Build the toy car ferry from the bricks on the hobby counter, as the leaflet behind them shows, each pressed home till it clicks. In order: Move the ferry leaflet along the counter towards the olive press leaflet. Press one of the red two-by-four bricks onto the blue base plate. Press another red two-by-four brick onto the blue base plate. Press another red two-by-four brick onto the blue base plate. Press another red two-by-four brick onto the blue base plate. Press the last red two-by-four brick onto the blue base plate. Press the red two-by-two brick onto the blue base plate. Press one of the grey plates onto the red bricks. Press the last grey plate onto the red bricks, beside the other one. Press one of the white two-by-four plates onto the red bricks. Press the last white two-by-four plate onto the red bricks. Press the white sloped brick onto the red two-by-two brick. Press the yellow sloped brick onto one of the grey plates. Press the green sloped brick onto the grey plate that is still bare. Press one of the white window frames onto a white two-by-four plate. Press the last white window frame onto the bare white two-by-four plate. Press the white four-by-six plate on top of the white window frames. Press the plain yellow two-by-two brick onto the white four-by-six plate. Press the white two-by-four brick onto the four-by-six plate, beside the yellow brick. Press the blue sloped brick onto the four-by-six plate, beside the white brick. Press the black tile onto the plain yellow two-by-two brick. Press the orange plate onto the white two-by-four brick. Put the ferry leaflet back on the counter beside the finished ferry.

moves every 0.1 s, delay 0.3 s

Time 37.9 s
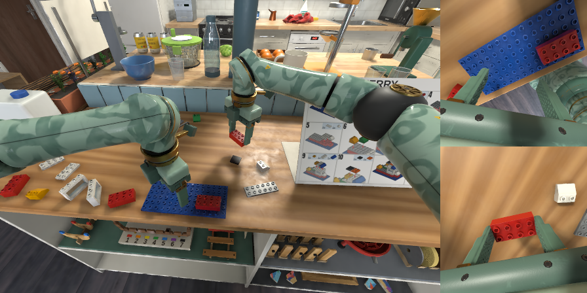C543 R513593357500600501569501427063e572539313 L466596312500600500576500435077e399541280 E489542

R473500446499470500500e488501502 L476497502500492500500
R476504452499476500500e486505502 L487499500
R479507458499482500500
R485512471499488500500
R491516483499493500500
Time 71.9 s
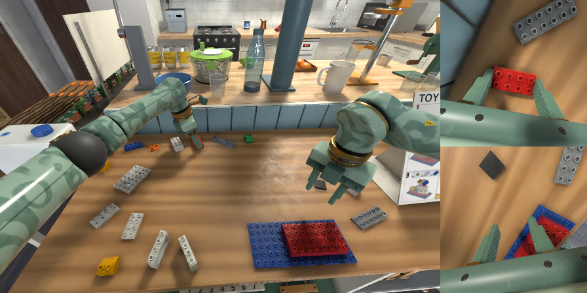C542 R561595315500600500570500428046e616540267 L477608382526596510536500407062e430558312 E510542

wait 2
R500497516 L501483497
R500495534 L504467493500501500500
R499494544 L513465478500502500500
R499494545 L524473462499503500500
R499494539 L530482451499505500500
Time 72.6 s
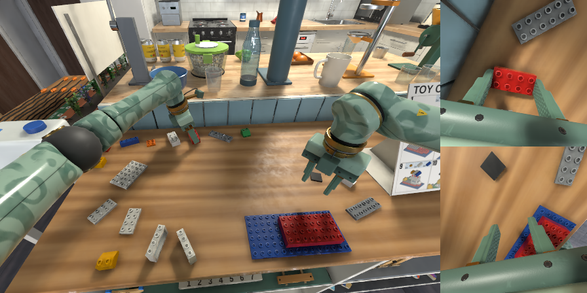C542 R561594320500600500570500429046e612539271 L476603382526596511536501407062e428556312 E510542

R500495529 L533489447499506500500
R500498516 L534495445499506500500
R500499505 L534497445499506500500
L534498445499506500500
L535498445499507500500
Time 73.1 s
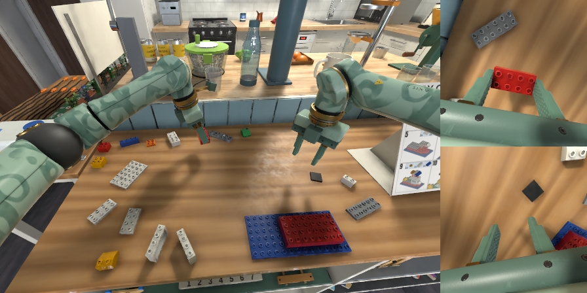C542 R561592340500600499570499429046e601537280 L490592360526596510530501404062e420556310 E510542

L535498445499507500500
L534498445499507500500
L534498445499506500500
L534498446499506500500
L535499445499506500500
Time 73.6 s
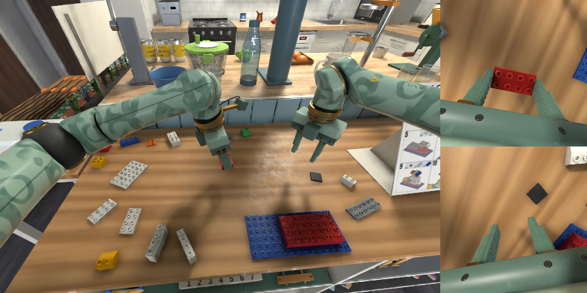C542 R561592340500600500570500429046e601537280 L508591331527596506519501402062e426555312 E510542

L534501447500505500500
L530505451500504499500
L526508458500503499500
L518513470e523512496
L511516482500501500500e513515496
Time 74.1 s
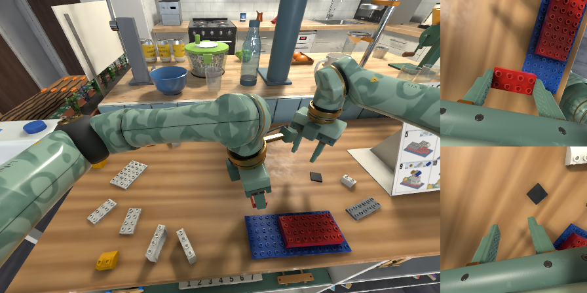C542 R561592340500600500570500429046e601537280 L525591303527596503509501400062e442553313 E510542

L504511492
L501504498
hold
hold
L499502499
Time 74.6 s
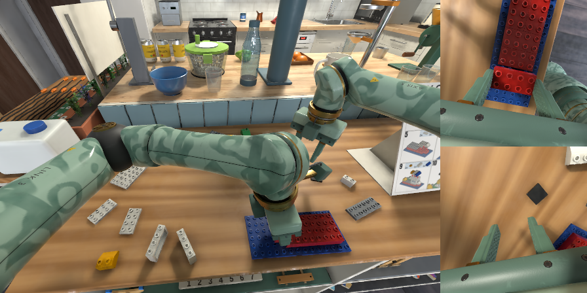C542 R561592340500600500570500429046e601537280 L532598292528596502507501400062e449557312 E510542

L499506499500501500500
L499512499
L500515500
L500512500
L500508499
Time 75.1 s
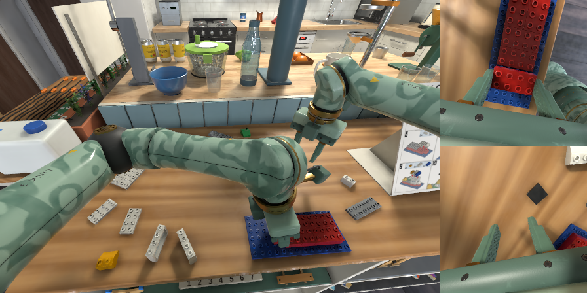C542 R561592340500600500570500429046e601537280 L532601292528596502506501400062e449559311 E510542

L500504499
L500502499
L500501499
L501501498
L502501499
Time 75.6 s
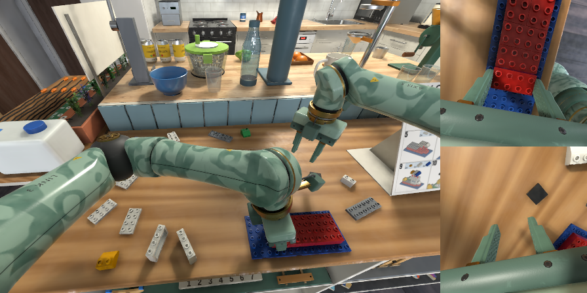C542 R561592340500600500570500429046e601537280 L532605292528596502506501400062e449562311 E510542

L502501500
L500501501
L499500501
hold
L499500499
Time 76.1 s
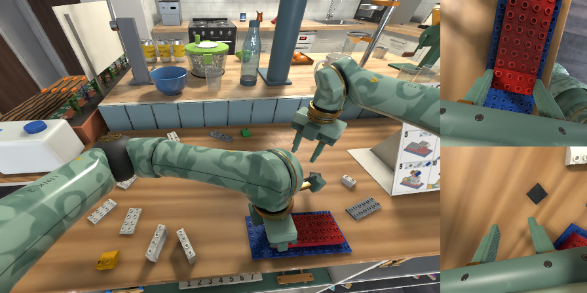C542 R561592340500600500570500429046e601537280 L533605292528596502506500400062e449563311 E510542

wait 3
L500504499
L500508499
L500512499
L500515499
hold
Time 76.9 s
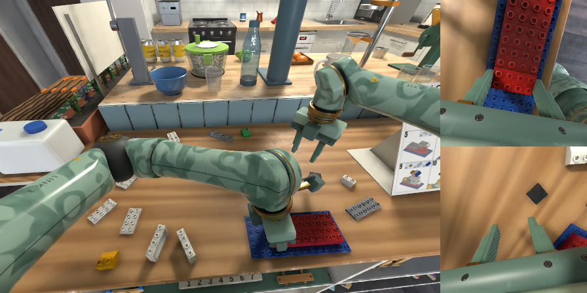C542 R561592340500600500570500429046e601537280 L533605292528596503506501400062e449563311 E510542

hold
L499507499
L499502499
L500500499
L500498499
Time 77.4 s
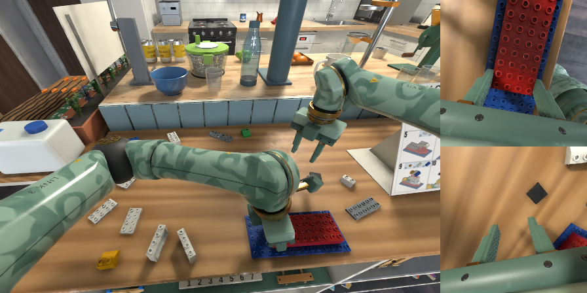C542 R561592340500600500570500429046e601537280 L533606292529596502506500400062e448564311 E510542

hold
L500500500500500500510
L500500500500500500508
hold
hold
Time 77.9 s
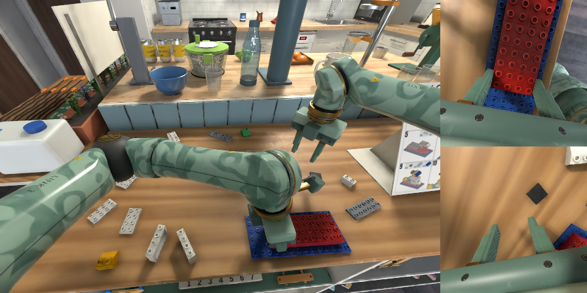C542 R561592340500600500570500429046e601537280 L533606292528596502506500400067e448563310 E510542

hold
hold
L499482500500497500500e501489503
L495465502500494499478e498475507
L479462512500487499500e480470508
L461469523500478498500
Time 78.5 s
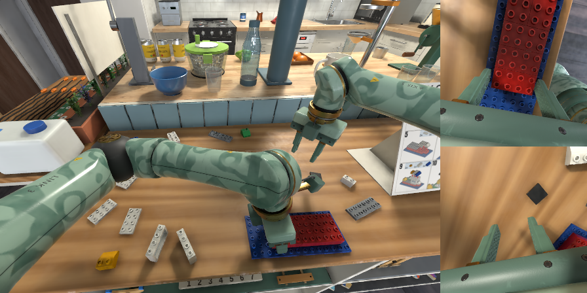C542 R561592340500600500570500429046e601537280 L533605292528596502506500400070e449561311 E510542

L449481530499472497500
L444491532499468497500
L443496534498465497500e441492491
L442498533498463497500e443494486
L443500532498461497500e448494483
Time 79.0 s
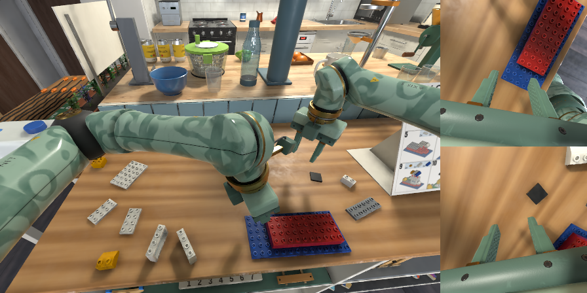C542 R561592340500600500570500429046e601537280 L516590302529595512541499409048e427549313 E510542

L445501531497461497500
L446501530496461497500
L447501529496461497500
L449501527496461497500
L449501527496461497500
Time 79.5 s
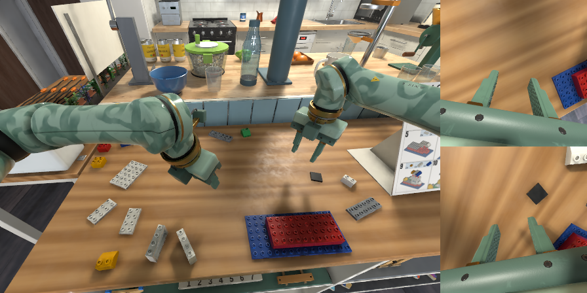C542 R561592340500600500570500429046e601537280 L486589319522594525589491456048e400545303 E510542

L449500527495461497500
L450500525494462497500
L450500525494462497500
L449501525494462497500
L447501526493462496500
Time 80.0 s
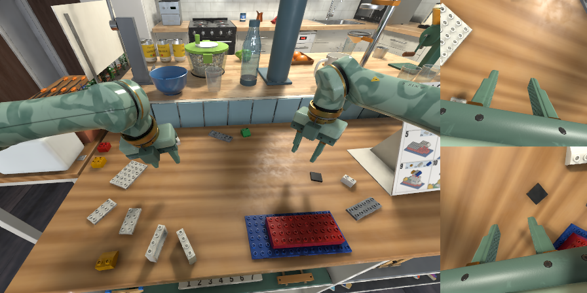C542 R561592340500600500570500429046e601537280 L459589334508596527595484527048e386542293 E510542

L446500527493462496500
L444500528492463497500
L444501528492465497500
L444502529493467497500
L445503529493470497500
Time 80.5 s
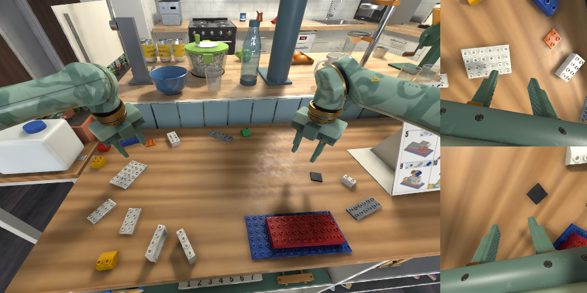C542 R561592340500600500570500429046e601537280 L431590349499599516552487584048e381540288 E510542

L449506526494476498500
L456509523496482499500
L469514516498489500500
L482517510
L493512504
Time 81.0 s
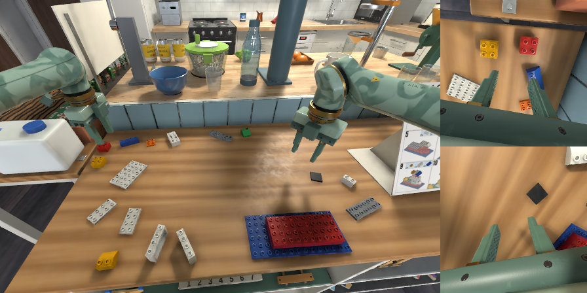C542 R561592340500600500570500429046e601537280 L402593364500600501500499600048e387541293 E510542

L499504501
hold
hold
L500500500500500500500
hold
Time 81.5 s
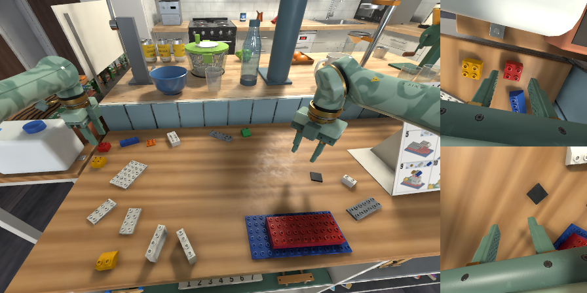C542 R561592340500600500570500429046e601537280 L395598368500600500493500600048e389543295 E510542

L501503500
L502510499
L501516498
L500518499
L500516499
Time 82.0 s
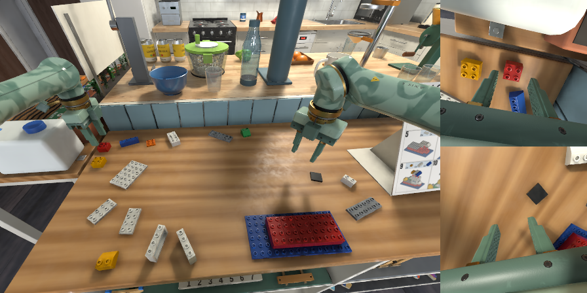C542 R561592340500600500570500429046e601537280 L395600368500600500493500600048e389544296 E510542

L501512499
L500507499
hold
hold
L500499499500500500460
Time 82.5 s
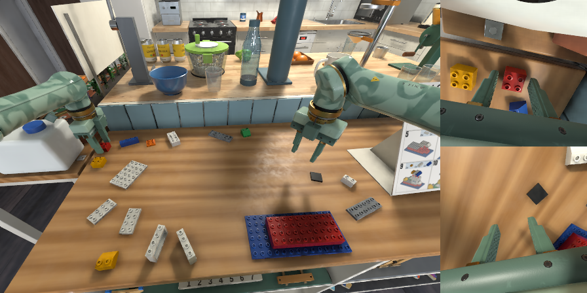C542 R561592340500600500570500429046e601537280 L395608367500600500493500600048e389547296 E510542

L500499499500500500460
L500499500500500500460
L500499500500500500490
L500500499500500500490
L500500499501500500490
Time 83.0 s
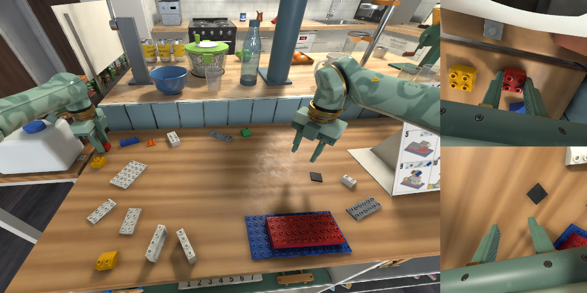C542 R561592340500600500570500429046e601537280 L395608367500600500493500600030e389547296 E510542

hold
hold
hold
hold
hold
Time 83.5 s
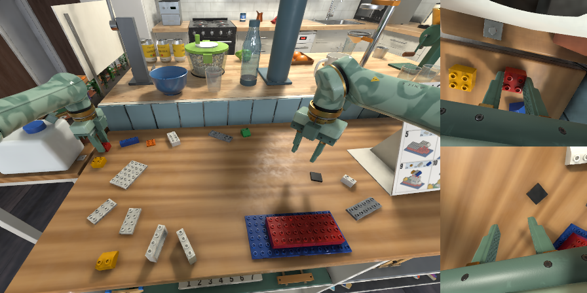C542 R561592340500600500570500429046e601537280 L395608367500600500494500600030e389547295 E510542

L503482498500504500500
L509465496500510500500
L527463490500520500500
L545472483499530500500
L554482479499536500500
L556489478499539500500
L554494479499539500500
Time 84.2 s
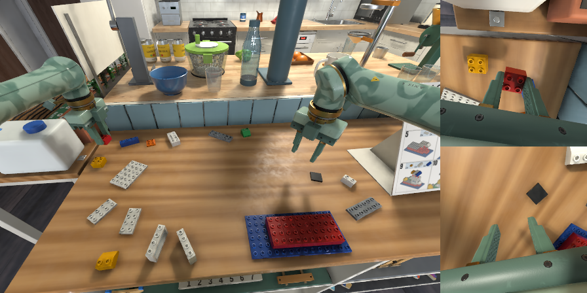C542 R561592340500600500570500429046e601537280 L406595364500600501521499598030e387542294 E510542

L554496479499540499500
L556497478499540499500
L557497478499539500500
L556497479500534500500
L551497480500527499500
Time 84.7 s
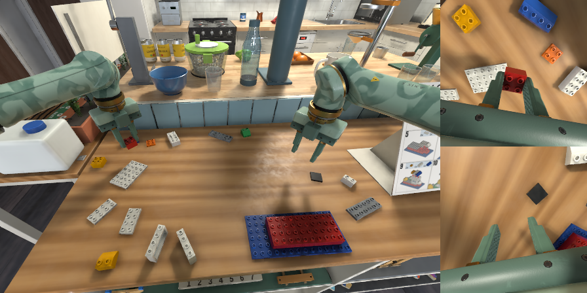C542 R561592340500600500570500429046e601537280 L435591352500600500580500559030e389542296 E510542

L541498483499518499500
L530498488499510500500
L517499493500504500500
hold
hold
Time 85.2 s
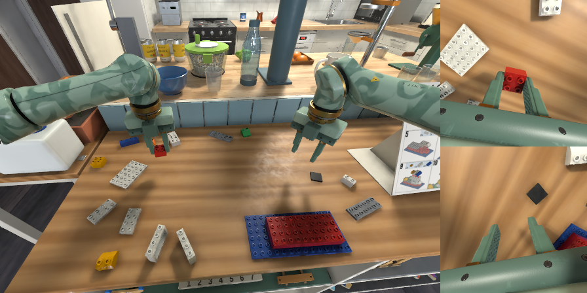C542 R561592340500600500570500429046e601537280 L459590343500600500598500520030e399542303 E510542

hold
L500499500 B500500499
B502497490
B504491473
B506485456
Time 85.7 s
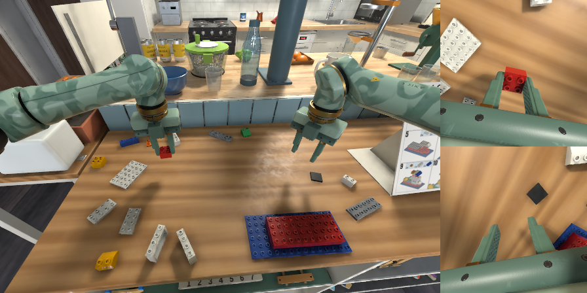C542 R561592340500600500570500429046e601537280 L460590342500600500598500519030e400542303 E510542

B507481444
B508479440
B508480443
B506484454
B504490470
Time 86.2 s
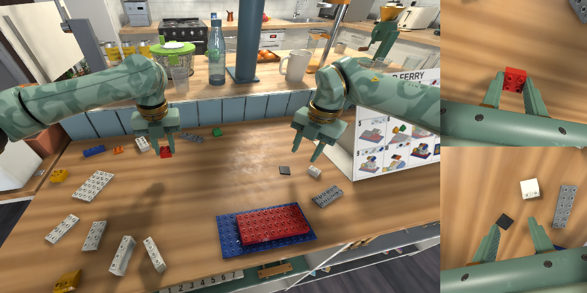C542 R561592340500600500570500429046e601537280 L460590342500600500598500519030e400542303 E510542

B502496487
hold
hold
hold
L508499485500508500500
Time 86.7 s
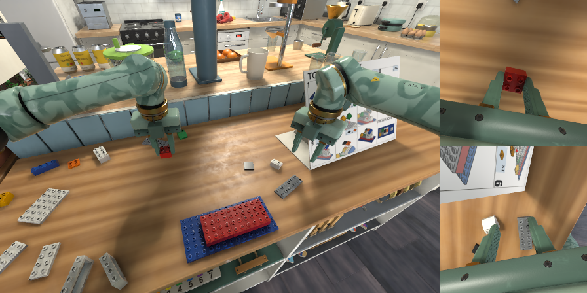C542 R561592340500600500570500429046e601537280 L460590343500600500598500519030e400542303 E510542

L515499470500517500500
L519499461500525500500
L521500458499531500500
L521500458499535500500
L520499460499536500500
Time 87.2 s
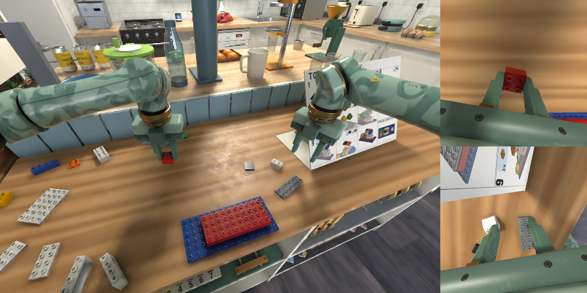C542 R561592340500600500570500429046e601537280 L466590332500600501600500497030e400543303 E510542

L519499462499536500500e512508506
L519501462500536500500
L520502461500536500500
L520503460499535500500
L520505460499531500500
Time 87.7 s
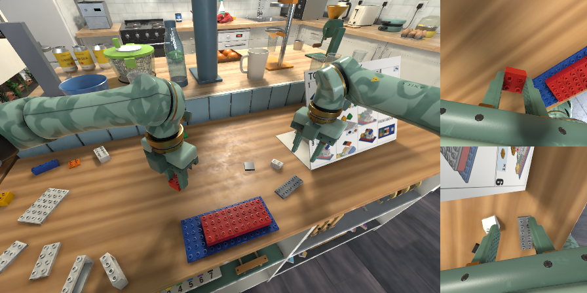C542 R561592340500600500570500429046e601537280 L476591311500600501577500436030e405546306 E510542

L518508463500526500500e525512508
L513513473500519500500
L508515483499511500500
L504510492499504500500
hold
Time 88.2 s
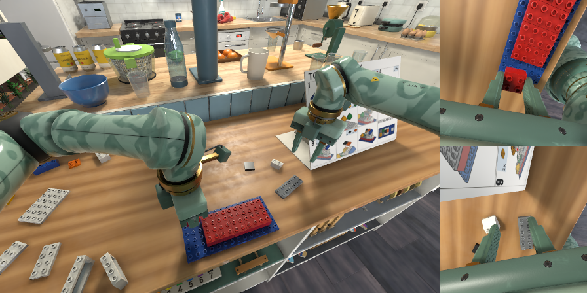C542 R561592340500600500570500429046e601537280 L485595293500600501535501406030e416551310 E510542

L500500499
hold
hold
L499504500
L499508500
L499513500
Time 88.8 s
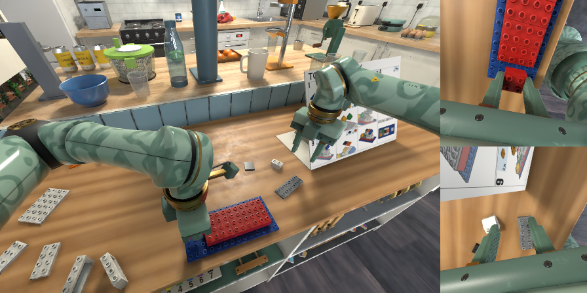C542 R561592340500600500570500429046e601537280 L486597290500600500531500405030e418554310 E510542

L500515500
L500512499
L500508499
L500504500
L499502500
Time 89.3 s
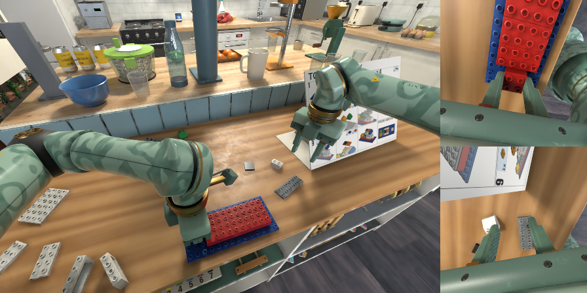C542 R561592340500600500570500429046e601537280 L486604291500600500531500405030e417559309 E510542

L500501499
L502501498
L502500499
L501500501
L500501502
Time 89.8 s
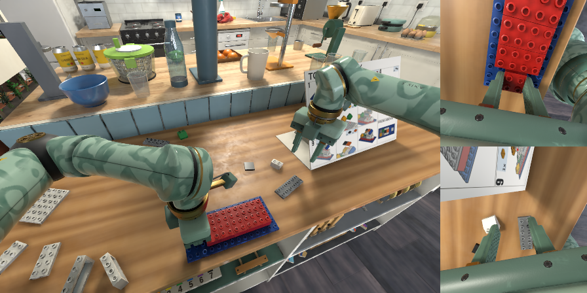C542 R561592340500600500570500429046e601537280 L486605291500600500531500405030e417560308 E510542

L499501501e499505499
hold
L499500499
hold
hold
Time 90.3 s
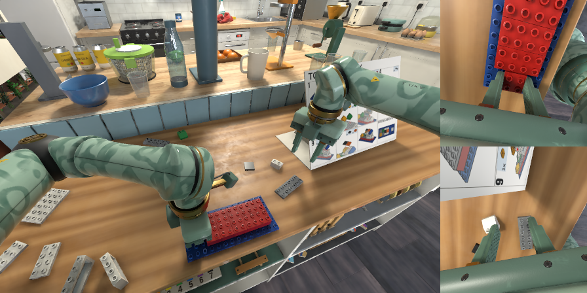C542 R561592340500600500570500429046e601537280 L487605291500600500531500405030e417561308 E510542

L500500499
hold
L500501499
L500504499
L500507499
L500511499500500500500
L500512499
L500513499
hold
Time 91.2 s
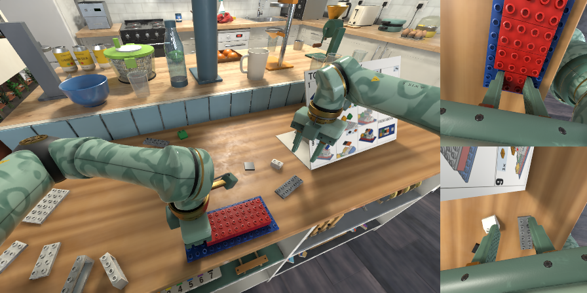C542 R561591340500600500570500429046e601537280 L486606291500600500531500405030e417562308 E510542

L500507499
L500502499
L500500499
L500498499
hold
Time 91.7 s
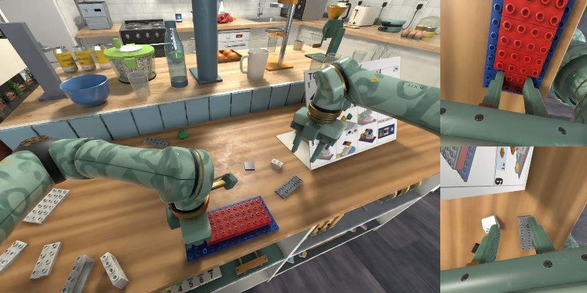C542 R561592340500600500570500429046e601537280 L486606291500600501531500405030e417561308 E510542

L500500500500500500510
L500500500500500500508
hold
hold
L500500499
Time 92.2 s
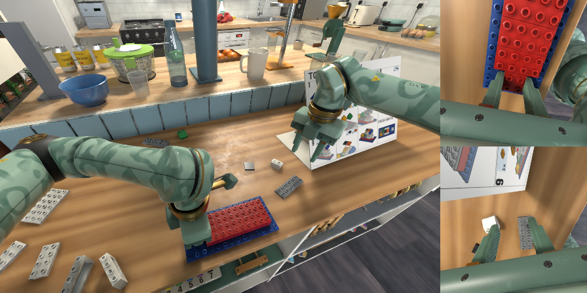C542 R561591340500600500570500429046e601537280 L486606291500600500531500405040e417561308 E510542

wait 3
R493503488500502500500 L500484500
R486506478500505500500 L498470503500499500540e499477505
R484508472500507500500 L490469516500497500540
R484509472500507500500 L481479532500494500540
R486510478500506500500 L475489544500492500538
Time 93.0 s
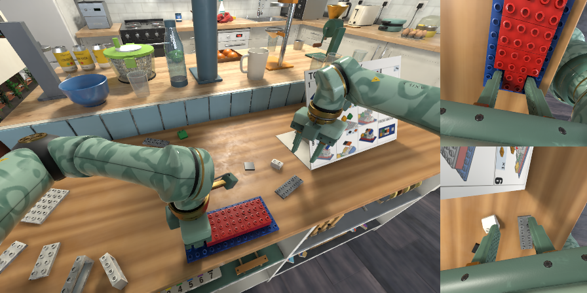C542 R559592337500600500569500427046e603538278 L486601291500600500531500405038e417556309 E510542

R490510485 L472497549500490500500
R495507492499502500500 L472503549500490500500e477507487
L473505547501490500500e483510489
L475505543501492500500
L478505538501494501500
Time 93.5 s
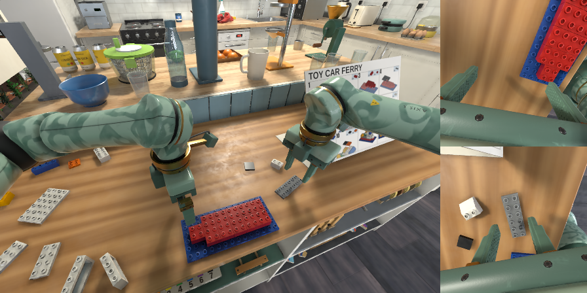C542 R552598326500600500561500421046e605541277 L475594311500600500544500410109e403553304 E510542

L483504530501496501500
R500499499 L487503522501498500500
L493502511
L498501503
L500500500
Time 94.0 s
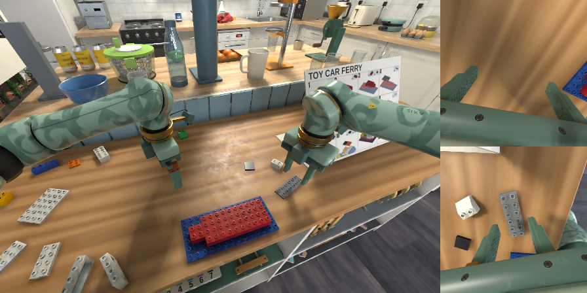C542 R552598326500600500561500420046e605542277 L464597331500600500554500416109e399555301 E510542

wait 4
L501500499
hold
hold
hold
R499513499501499500500
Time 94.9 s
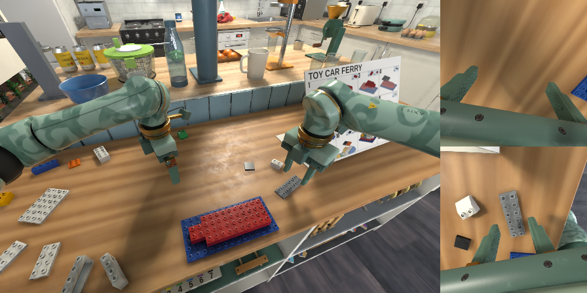C542 R552598326500600500561500421046e605542277 L463597333500600500554500416109e399556301 E510542

R499525499
R499525499
R499517500
R500509500
hold
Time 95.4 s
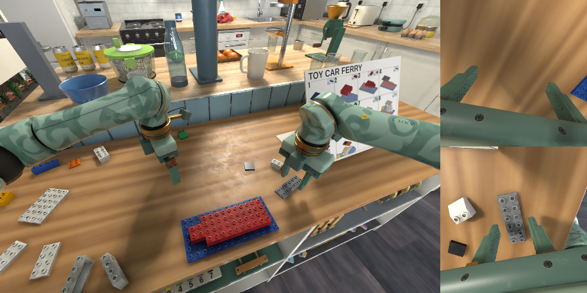C542 R551606325500600500561500421046e605546277 L463597333500600500554500416109e399556301 E510542

hold
R500499499500500500460
R500499499500500500460
R500499500500500500472
hold
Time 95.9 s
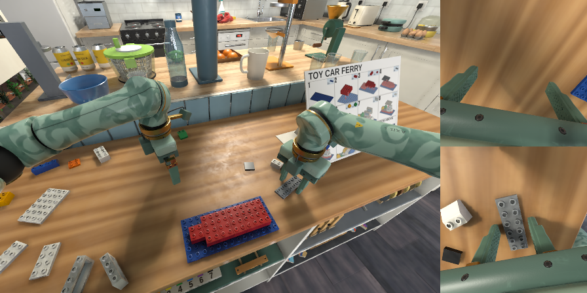C542 R551608326500600500561500421028e605547277 L463597333500600500554500416109e399556301 E510542

hold
hold
R497483496500502500500
R491467491500504500500
R476467479500507500500
R461477466499511500500e490497507
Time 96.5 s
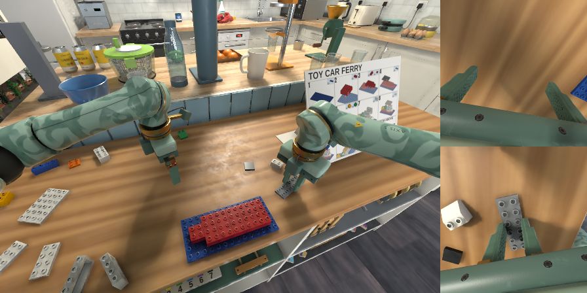C542 R551608325500600500561500421025e605546277 L463597333500600500554500416109e399556301 E510542

R454486459499514500500
R452492458499515500500
R454496460499514500500
R460500464500511501500 L500499500
R471507473500507501500
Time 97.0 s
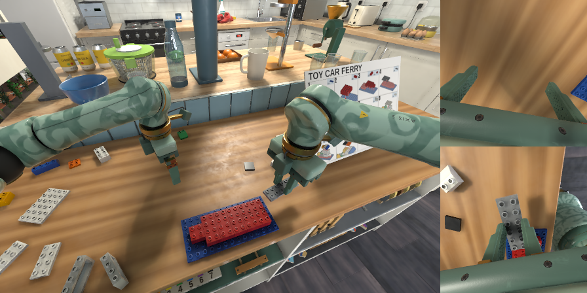C542 R534595311500600501545500411025e599543281 L463598333500600500554500416109e399556301 E510542

R481512483500504501500
R491510492499502500500
R497503497
hold
hold
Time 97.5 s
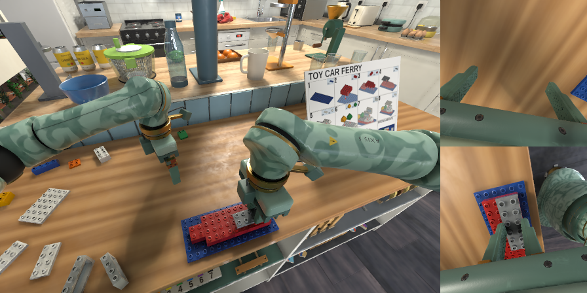C542 R518597297500600501531501405025e589548286 L463597333500600500554500416109e399556301 E510542

R500500500
hold
hold
R501500500
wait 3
R501504501500499500500
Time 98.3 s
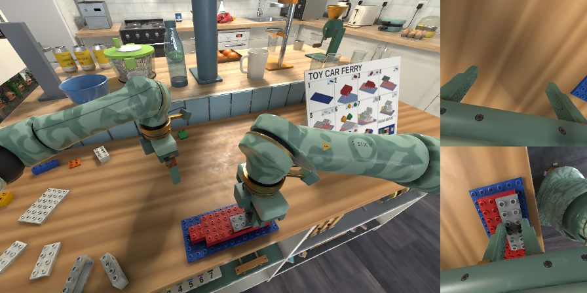C542 R518598297500600500531500405025e590548286 L463597333500600500554500416109e399556301 E510542

R502509502
R501508502500499500500
R500505501
R499502500
R499501498
hold
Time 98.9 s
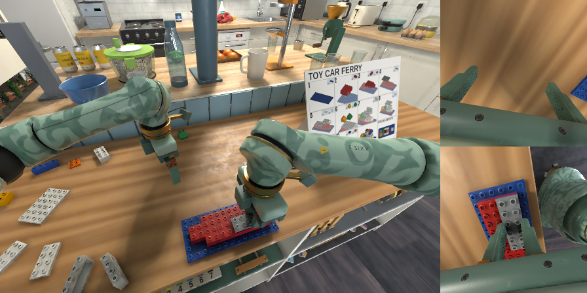C542 R519601298500600500532500405025e590550285 L463597333500600500554500416109e399556301 E510542

R501502498
hold
R502501500
R501501500500500500500
R500501500
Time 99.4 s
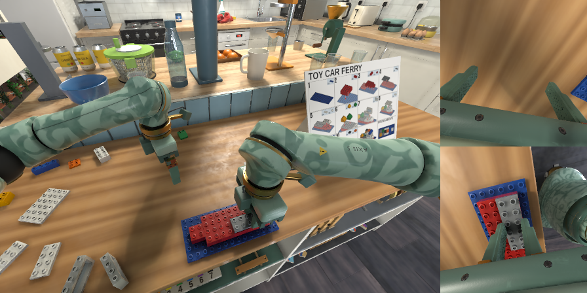C542 R519601297500600500532500405025e590550286 L463597333500600500554500416109e399556301 E510542

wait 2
R500505499
R500508499e500510499
R500513499
R500517499
R500517499
